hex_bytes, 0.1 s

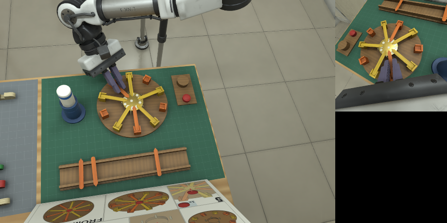R -58 660 386, 45 78 -43, -69 0 -73, 9. Camera 694, 11 90 43, 99 -12 0

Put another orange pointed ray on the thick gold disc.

7F77FF804800800800C7E
